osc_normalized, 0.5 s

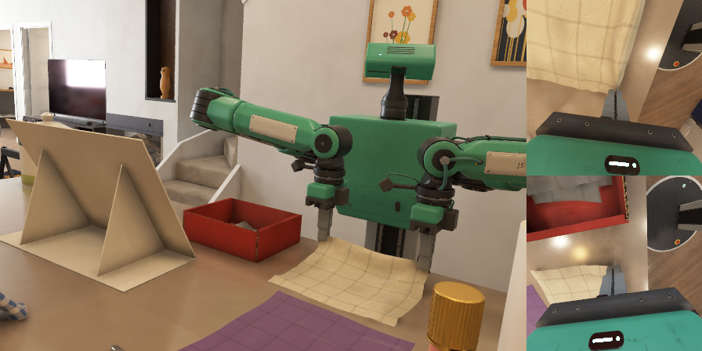R 474 16 968, 0 0 -100, -100 0 0, 2. L 481 240 967, 1 0 -100, -100 1 -1, 2. Base. Camera 1329 427 1286, -81 -55 -20, -57 82 6

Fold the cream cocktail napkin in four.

[0.018, 0.000, 0.241, 0.000, 0.000, 0.000, 1.00, 0.006, 0.002, 0.238, 0.000, 0.000, 0.000, 1.00, 0.000, 0.000, 0.000]
